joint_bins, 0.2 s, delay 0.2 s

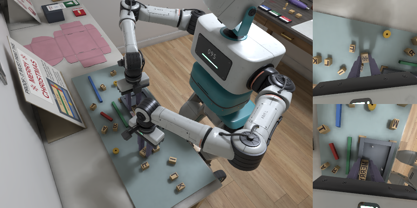R joints 98 31 -102 105 -85 81 -21, 430 -108 844, 0 0 -100, -100 -6 0, 34. L joints 96 29 -101 93 -85 81 -95, 482 120 836, 0 0 -100, 38 -93 0, 27. Torso joints 288. Base. Camera 692 503 1626, -35 -56 -75, -88 47 7

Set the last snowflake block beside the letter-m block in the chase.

131 130 130 127 132 132 135 48 128 128 128 128 128 128 128 46 128 128 128 128
